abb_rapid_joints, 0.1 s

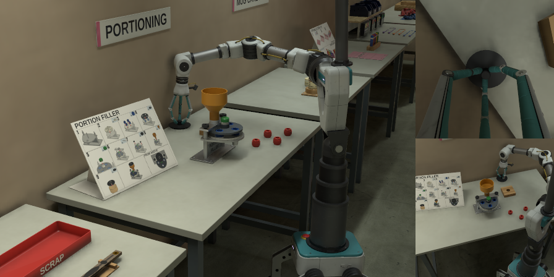R joints 105 49 -115 60 -79 75 99, 682 -405 26, 7 -5 -100, 0 100 -5, 19, tips 0 -13 199, 16 9 199, -14 9 199. Torso joints 298. Base. Camera 655 2280 900, -4 -94 -34, -100 4 0
MoveAbsJ [105.1,49.0,-114.5,60.5,-79.3,75.4,99.1], vmax, fine, tool0;
g_MoveTo 18.9;
Set_thumb [0.0,-13.1,199.5];
Set_index [15.6,8.9,199.4];
Set_middle [-14.0,8.8,199.3];
Set_torso [297.6];
Set_base [0.0,0.0,0.0];

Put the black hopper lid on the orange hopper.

g_MoveTo 1.8;
Set_thumb [0.0,5.9,191.5];
Set_index [-8.4,-5.1,188.4];
Set_middle [10.0,-6.2,188.3];
